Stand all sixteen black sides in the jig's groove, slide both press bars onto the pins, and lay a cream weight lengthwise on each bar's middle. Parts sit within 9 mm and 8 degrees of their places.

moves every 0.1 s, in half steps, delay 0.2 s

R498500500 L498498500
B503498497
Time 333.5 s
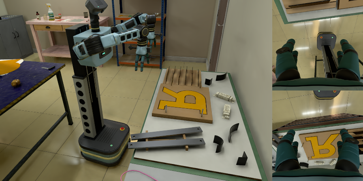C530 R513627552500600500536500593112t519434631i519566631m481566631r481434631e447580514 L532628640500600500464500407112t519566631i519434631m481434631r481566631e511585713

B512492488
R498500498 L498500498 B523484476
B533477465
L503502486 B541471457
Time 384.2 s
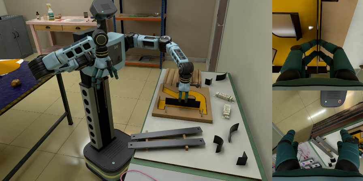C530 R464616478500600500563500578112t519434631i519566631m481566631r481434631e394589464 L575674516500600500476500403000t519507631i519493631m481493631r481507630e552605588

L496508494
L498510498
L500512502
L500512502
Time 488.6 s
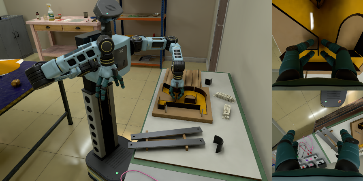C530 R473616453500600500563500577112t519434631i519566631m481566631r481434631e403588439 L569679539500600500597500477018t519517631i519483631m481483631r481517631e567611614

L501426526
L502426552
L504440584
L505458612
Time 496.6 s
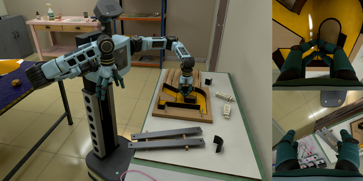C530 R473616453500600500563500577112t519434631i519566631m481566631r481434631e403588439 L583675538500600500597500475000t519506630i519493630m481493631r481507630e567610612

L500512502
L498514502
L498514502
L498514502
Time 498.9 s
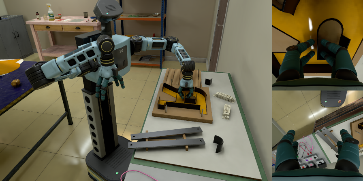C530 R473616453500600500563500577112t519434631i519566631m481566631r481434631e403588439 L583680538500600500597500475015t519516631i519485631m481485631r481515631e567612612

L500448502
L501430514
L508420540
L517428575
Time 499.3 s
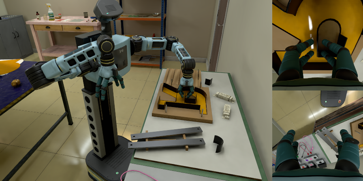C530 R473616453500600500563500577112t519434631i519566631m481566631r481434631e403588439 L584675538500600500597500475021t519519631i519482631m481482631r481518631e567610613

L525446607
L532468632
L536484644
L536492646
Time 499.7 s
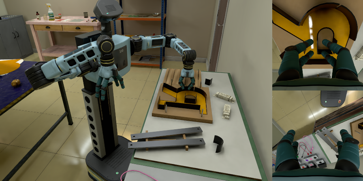C530 R473616453500600500563500577112t519434631i519566631m481566631r481434631e403588439 L587664550500600500597500475021t519519631i519482631m481481631r481519631e562607626

L534498646
L532498636
L529500621502498500500
L523500601
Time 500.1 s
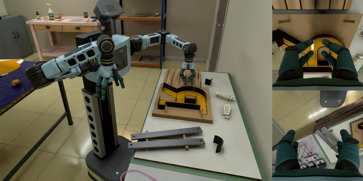C530 R473616453500600500563500577112t519434631i519566631m481566631r481434631e403588439 L593663573500600499597500475021t519519631i519482631m481481631r481519631e551605640

L517504577
L512504553
L507504530
L503504516
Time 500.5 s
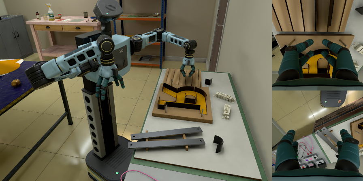C530 R473616453500600500563500577112t519434631i519566631m481566631r481434631e403588439 L597663589500600500597500475021t519519631i519482631m481481631r481519631e545604646

hold
hold
hold
L502500506
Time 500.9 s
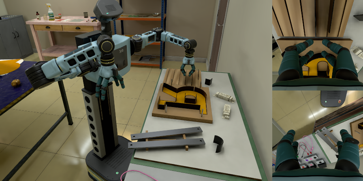C530 R473616453500600500563500577112t519434631i519566631m481566631r481434631e403588439 L597664592500600500597500475021t519519631i519482631m481481631r481519631e544603647

L509502514
L523508531
L536512546
L551520564
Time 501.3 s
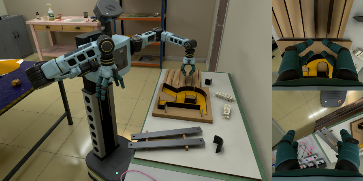C530 R473616453500600500563500577112t519434631i519566631m481566631r481434631e403588439 L599664594500600500597500475021t519519631i519482631m481481631r481519631e544603647

L563528579
L563540579
L555550571
L536556550
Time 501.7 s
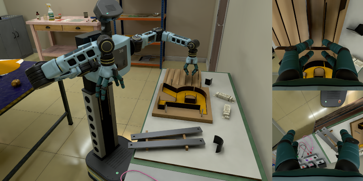C530 R473616453500600500563500577112t519434631i519566631m481566631r481434631e403588439 L608669605499600500597501475021t519519631i519482631m481481631r481519631e545604646

L519556527t500496500i500504500m500505500r500496500
L506546510
L500534504i500504500m500505500r500496500
L498520502t500496500i500504500m500505500r500496500
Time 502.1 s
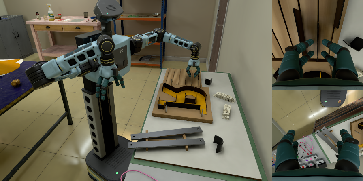C530 R473616453500600500563500577112t519434631i519566631m481566631r481434631e403588439 L613678611499600500597501475016t519516631i519484631m481484631r481516631e547605645

Li500504500m500505500r500496500
Lt500496500i500504500m500505500r500496500
Lt500496500i500504500m500505500r500496500
Lt500496500i500504500m500505500r500496500
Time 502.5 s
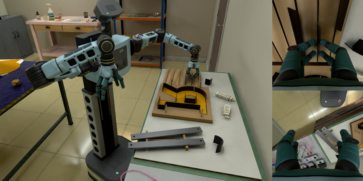C530 R473616453500600500563500577112t519434631i519566631m481566631r481434631e403588439 L613681612500600500597500475008t519512631i519488631m481490631r481512631e547605644

Lt500496500i500504500m500505500r500496500
Lt500496500i500504500m500501500r500495500
Lt500501500i500504500r500501500
L498498498t500498499i500504498m500507497r500496498
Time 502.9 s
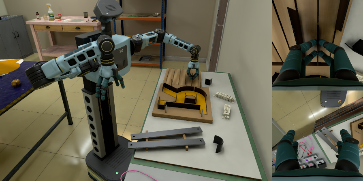C530 R473616453500600500563500577112t519434631i519566631m481566631r481434631e403588439 L613681612500600500597500475001t519509631i519492631m481492632r481509631e547605644

Lt500493496i500511494m500515493r500489494
Lt500488494i500516491m500520490r500481490
Lt500488494i500516491m500519490r500480490
hold
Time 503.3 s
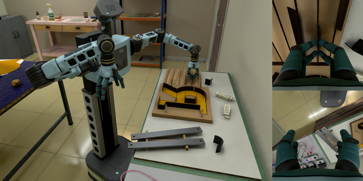C530 R473616453500600500563500577112t519434631i519566631m481566631r481434631e403588439 L613681611500600500597500475000t519508630i519494630m481494631r481508631e547605644

hold
L496490500
L496480500
L498466500
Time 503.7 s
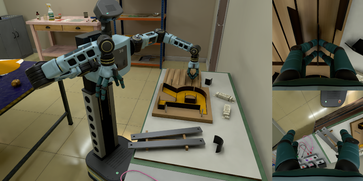C530 R473616453500600500563500577112t519434631i519566631m481566631r481434631e403588439 L613680611500600500597500475000t519508630i519494630m481494631r481508631e547605644

L498454500
L498436500
L496422498
L486416489500494500500
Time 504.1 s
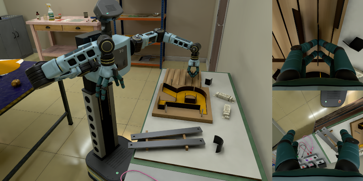C530 R473616453500600500563500577112t519434631i519566631m481566631r481434631e403588439 L613674611500600500597500475000t519508630i519494630m481494631r481508631e546604645

L473422477500488500500
L452438454500476500500
L433456433500466500500
L418474418500458500500
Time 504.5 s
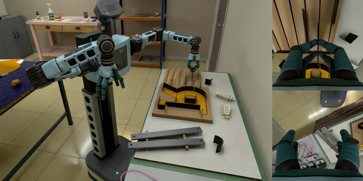C530 R473616453500600500563500577112t519434631i519566631m481566631r481434631e403588439 L610661608500600500598500481000t519508630i519494630m481494631r481508631e544603647

L410486410500454502500
L404494408500452502500
L404498406498452502500
L404500406498450502500
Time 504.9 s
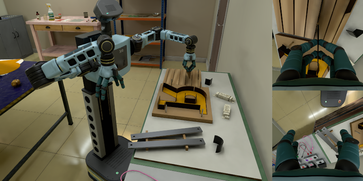C530 R473616453500600500563500577112t519434631i519566631m481566631r481434631e403588439 L597658594501600501600499505000t519508630i519494630m481494631r481508631e542602648

L404500406498450502500
L404500406498450502500
L404500406498452502500
L404506406500452502500
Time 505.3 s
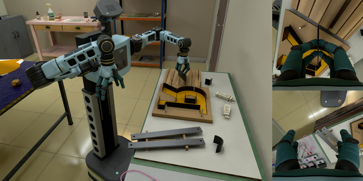C530 R473616453500600500563500577112t519434631i519566631m481566631r481434631e403588439 L582658579501600501595499532000t519508630i519494630m481494631r481508631e545602646

L406514408500452502500
L416528418498458502500
L429544431498464502500
L452558456498476502500e532514463
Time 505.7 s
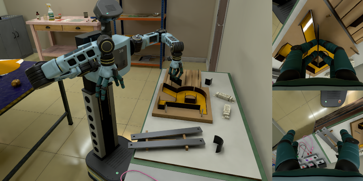C530 R473616453500600500563500577112t519434631i519566631m481566631r481434631e403588439 L567660564500600501583499556000t519508630i519494630m481494631r481508631e553605639

L471568477e517510477
L488560491e506510490
L494548500
L496530502
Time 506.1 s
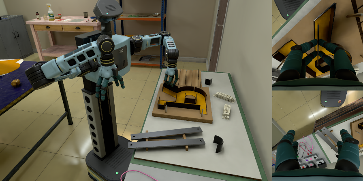C530 R473616453500600500563500577112t519434631i519566631m481566631r481434631e403588439 L562670558500600501577500564000t519508630i519494630m481494631r481508631e557608634

L498518500
hold
hold
hold
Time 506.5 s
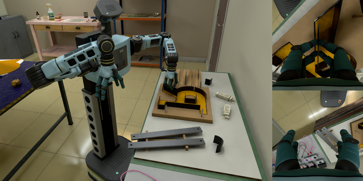C530 R473616453500600500563500577112t519434631i519566631m481566631r481434631e403588439 L561674558499600500577500564000t519508630i519494630m481494631r481508631e557609634

hold
L496500500
L492500498
L488502495
L488504495
L488506495
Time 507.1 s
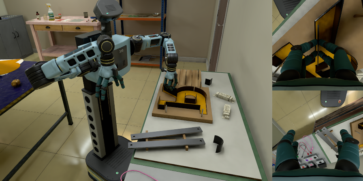C530 R473616453500600500563500577112t519434631i519566631m481566631r481434631e403588439 L561674557499600500577500564000t519508630i519494630m481494631r481508631e557609633

L492510498
L496512500
L498514502
L498514502
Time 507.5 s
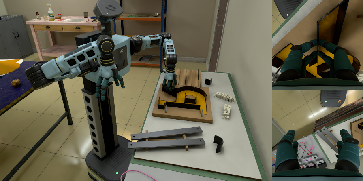C530 R473616453500600500563500577112t519434631i519566631m481566631r481434631e403588439 L559676557499600500577500564000t519508630i519494630m481494631r481508631e558610632

L498514502
L498514502
L498514500
L498512500
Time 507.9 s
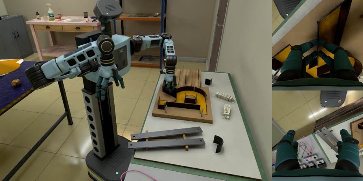C530 R473616453500600500563500577112t519434631i519566631m481566631r481434631e403588439 L559678557499600500577500564000t519508630i519494630m481494631r481508631e558610632

L500508500
L500504502
hold
hold
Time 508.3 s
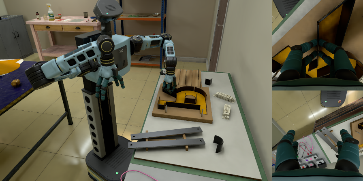C530 R473616453500600500563500577112t519434631i519566631m481566631r481434631e403588439 L559680557500600500577500564000t519508630i519494630m481494631r481508631e558611632

Lt500492497i500512494m500516492r500484492
Lt500497499i500505498m500506497r500494497
Lt500501500i500499500m500499500r500501500
Lt500503500i500497500m500497500r500503500
L498502502500502500500t500505500i500495500m500495500r500505500
Lt500507500i500493500m500491500r500506500
Lt500504500
L498498500t500502501m500495500
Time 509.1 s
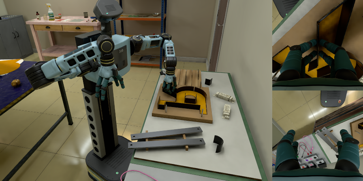C530 R473616453500600500563500577112t519434631i519566631m481566631r481434631e403588439 L559680557500600500577500564006t519512630i519490630m481490631r481512631e558611632

Lt500502501i500496501m500496500r500503501
L500490500m500498500r500503501
L500480502t500503500i500496501m500497500r500504500
L500458502i500497500
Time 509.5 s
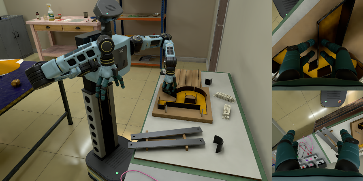C530 R473616453500600500563500577112t519434631i519566631m481566631r481434631e403588439 L559680557500600500577500563015t519516631i519485631m481483631r481516631e558611632

L500440504t500502500
L505430512500508500500
L515432527500518500500
L526444541500532500500
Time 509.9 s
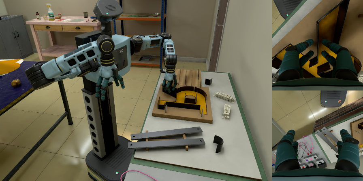C530 R473616453500600500563500577112t519434631i519566631m481566631r481434631e403588439 L560673557500600500578500563021t519519631i519482631m481481631r481519631e557609633

L536458554500540500500
L541472562500546500500
L545480566500548500500
L547488568502550500500
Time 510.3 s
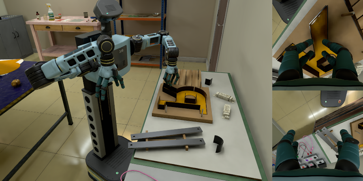C530 R473616453500600500563500577112t519434631i519566631m481566631r481434631e403588439 L564664563500600500587500549021t519519631i519481631m481481631r481519631e551605640

L545494568502552498500
L545498568500552498500
L545498568500552498500
L545498568500550500500e467496527
